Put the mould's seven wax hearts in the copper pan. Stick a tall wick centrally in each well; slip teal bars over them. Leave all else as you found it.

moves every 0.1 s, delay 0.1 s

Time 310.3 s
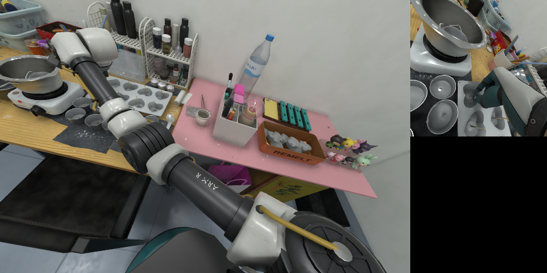C551 R417599369500600504423497563000t515537625i516552626m506543570r491540563l479539557e483572292 E462536

R500496498t500496500i499505500
R500492498t500492499i498512500m500500501r500500501l500500501
R500485498t500496500i499508500m500500502r500500502
R501481499m500500502l500500502
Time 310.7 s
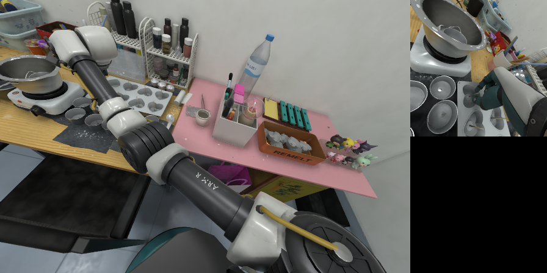C551 R417598369500600504423497563004t515532624i516560626m506543571r491540564l479539558e483572292 E462536

R502479499m500500502
R506475501500501500500m500500502r500500501
R512469503500503500500
R523461507500505501500
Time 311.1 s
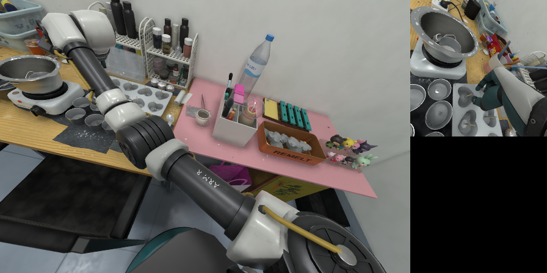C551 R418589369500600504423497564006t515532625i515562626m506543574r491540566l479539559e483568293 E462536

R532459510500506501500
R538459513501507500500
R540461513501508500500
R542463513500508500500
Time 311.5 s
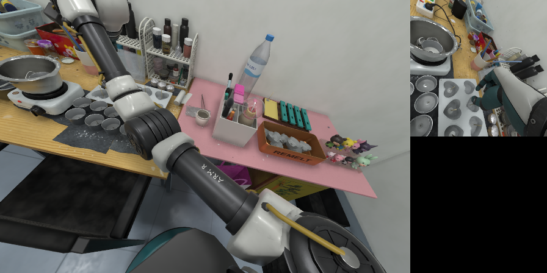C551 R431573374499600505429496571006t515532625i515562626m506543574r491540566l479539559e486566297 E462536

R545465513500508501500
R545467513500508501500
R546467513501509500500
R546468513501508500500
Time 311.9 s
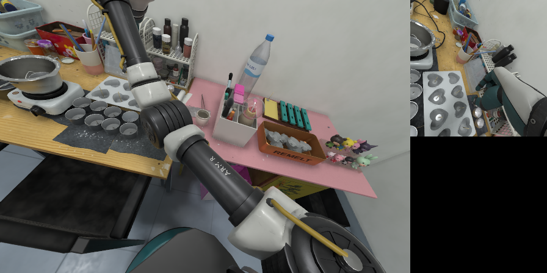C551 R449560380498600505438495578006t515532625i515562626m506543574r491540566l479539559e492563304 E462536

R546469512500508500500
R548470512500508501500
R548471512501508501500
R549471512501508500500
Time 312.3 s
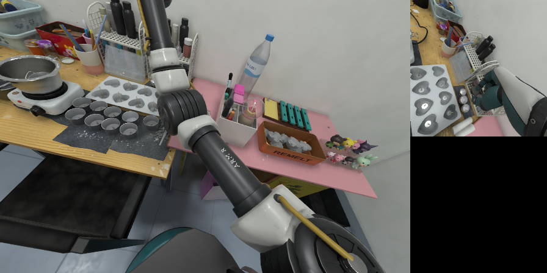C551 R468548386498600506448494585006t515532625i515562626m506543574r491540566l479539559e499558310 E462536

R549472511500507500500
R549472510500507500500
R549474510501507500500
R550474510501507500500
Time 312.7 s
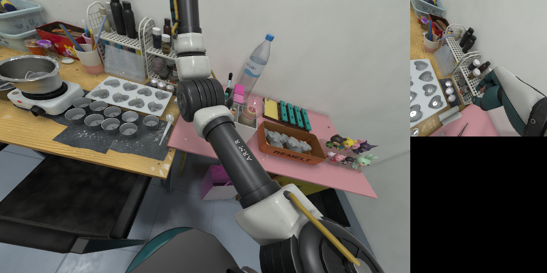C551 R488538391498600507457493590006t515532625i515562626m506543574r491540566l479539559e509552316 E462536

R551474510501507501500
R551475509500507501500
R552475508500507500500
R551476507501506500500
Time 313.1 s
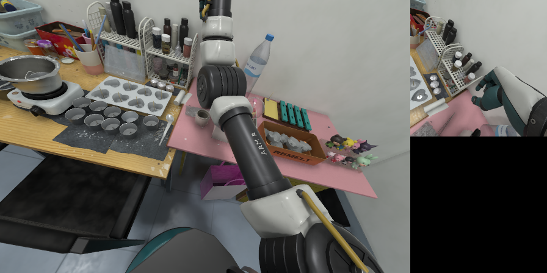C551 R508528395497600507466492594006t515532625i515562626m506543574r491540566l479539559e519544320 E462536

R550477506501506500500
R542481505501505500500
R532485503
R517491501501502500500
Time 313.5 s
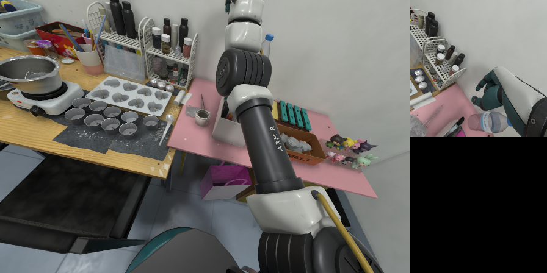C551 R527521398498600508473492596006t515532625i515562626m506543574r491540566l479539559e529535322 E462536

R506495499500501500500
hold
hold
hold
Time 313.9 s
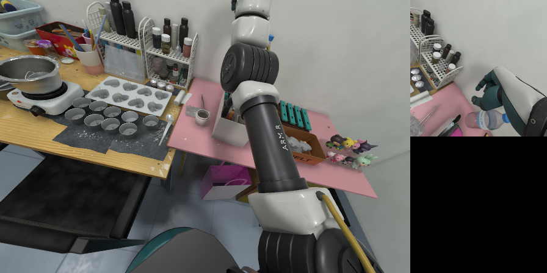C551 R530519399498600508474492596006t515532625i515562626m506543574r491540566l479539559e531532321 E462536

hold
B499497500
B494488500
R501499499 B489478499
B485470498
B485469498
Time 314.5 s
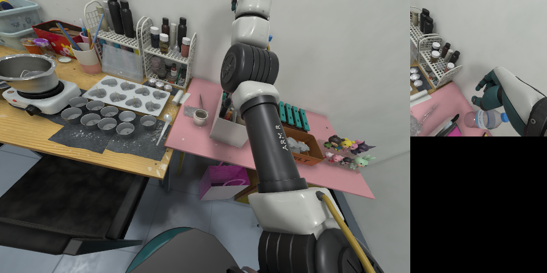C551 R531519399498600508474492596006t515532625i515562626m506543574r491540566l479539559e533532322 E462536

B488475499
B494486499
hold
hold
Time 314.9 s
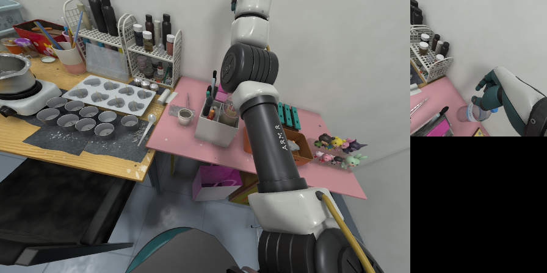C551 R529520399497600508474492596006t515532625i515562626m506543574r491540566l479539559e529533321 E462536

hold
hold
hold
hold
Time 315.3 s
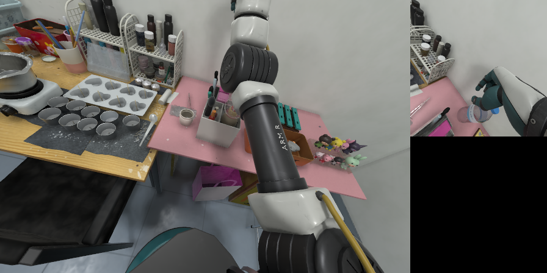C551 R530519399498600508474492596006t515532625i515562626m506543574r491540566l479539559e531532322 E462536

hold
hold
hold
hold
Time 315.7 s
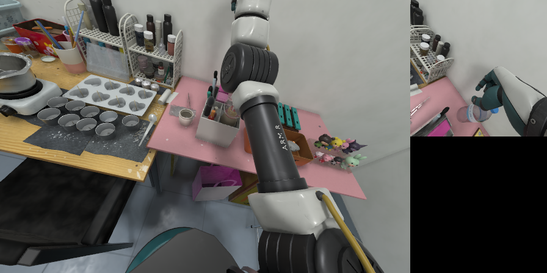C551 R530519399498600508474492596006t515532625i515562626m506543574r491540566l479539559e531532321 E462536

R509496497
R521494496499501500500
R536493495
R546493495499502500500
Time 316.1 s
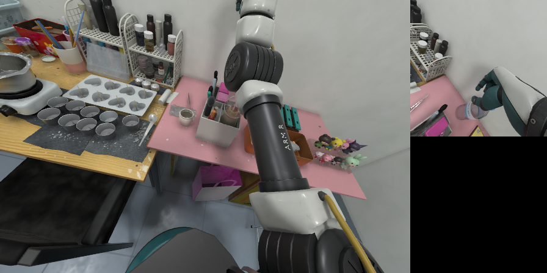C551 R536518398498600507475493596006t515532625i515562626m506543574r491540566l479539559e533532322 E462536

R552497494498502500500
R553501494498502500500
R553508494498503500500
R551514495499503500500
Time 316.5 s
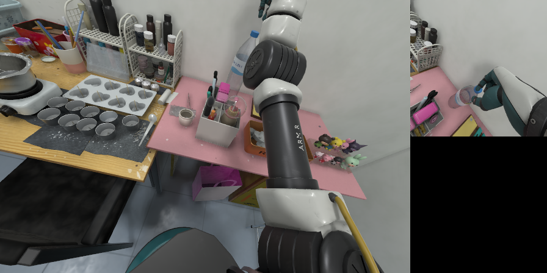C551 R556519397498600505477495597006t515532625i515562626m506543574r491540566l479539559e544529322 E462536

R548522496499503500500
R546529498499503500500
R541535500499503500500
R536538502499503500500
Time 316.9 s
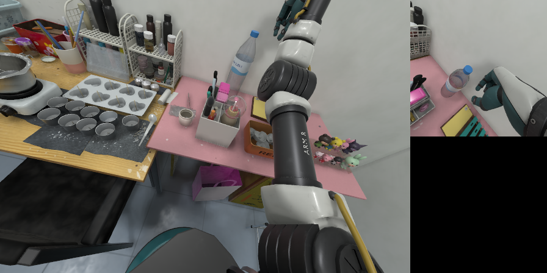C551 R576529396498600503481497598006t515532625i515562626m506543574r491540566l479539559e557536322 E462536

R531541505499503500500
R528543508499503500500
R525546511
R522546513500502499500
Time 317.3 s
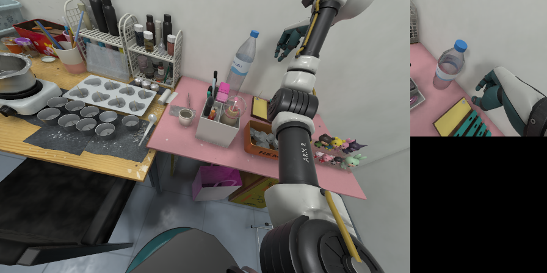C551 R588547399498600501485498599006t515532625i515562626m506543574r491540566l479539559e570549320 E462536

R519547514499503499500
R516548514
R513548513500502499500
R511546511
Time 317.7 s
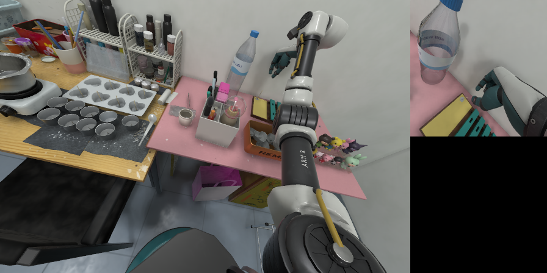C551 R596567405499600500488500599006t515532625i515562626m506543574r491540566l479539559e578557317 E462536

R507540507500501499500
R503530503
R501515500
hold
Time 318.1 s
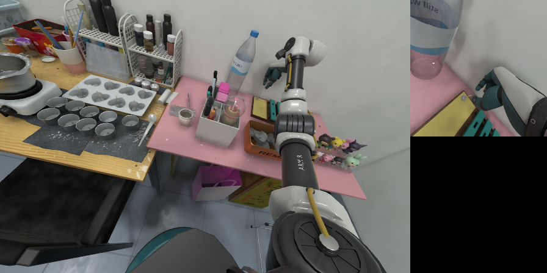C551 R599582409500600500489500599006t515532625i515562626m506543574r491540566l479539559e581563314 E462536

hold
hold
R499498497
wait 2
R499504497
R498511497500501500500
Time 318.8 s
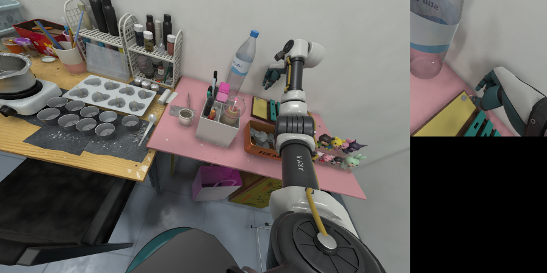C551 R599582409500600500489500599006t515532625i515562626m506543574r491540566l479539559e581564314 E462536

R498514497
R499512497
R500511497
R500510497
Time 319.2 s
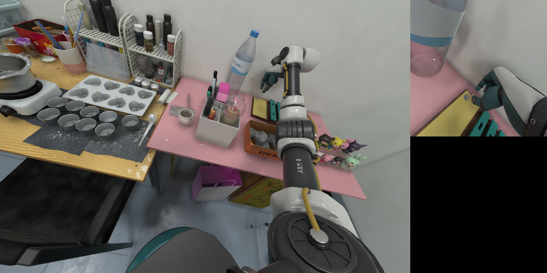C551 R598588409500600500490500600006t515532625i515562626m506543574r491540566l479539559e584567312 E462536

R500506497
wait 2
R499498497
hold
Rt500506500i501494500
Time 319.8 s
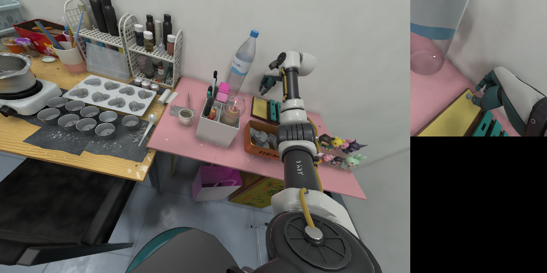C551 R598591409500600500490500600006t515532625i515562626m506543574r491540566l479539559e585568311 E462536

hold
Rt500506500i501494500
Rt500506500i500494500
Rt500506500i500494500
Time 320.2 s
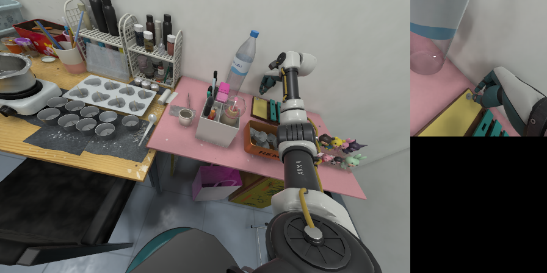C551 R598591409500600500490500600000t515538625i516556626m506543574r491540566l479539559e586569311 E462536

Rt500504499
R500497498t501504498i501495498m500500498r499500499l500500499
R500495498i501497499m500500497r499500498l500500498
R499493497
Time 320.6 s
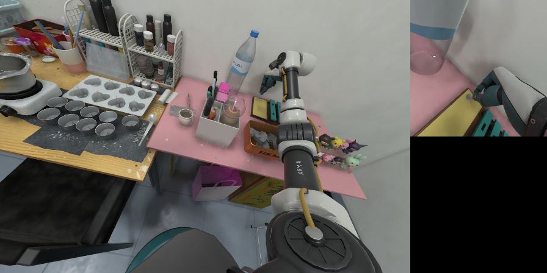C551 R598591409500600500490500600000t515538625i517551625m506543573r490540565l478539559e585568311 E462536

R499490497m500500498r500501498l501500498
R500490497
hold
hold
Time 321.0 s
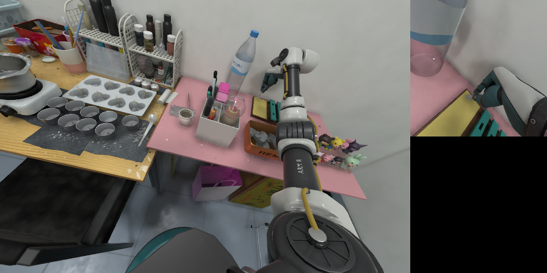C551 R598588409500600500490500600000t515538625i517551625m506543571r490541563l479539557e584567312 E462536

hold
hold
R499498497
R498498497
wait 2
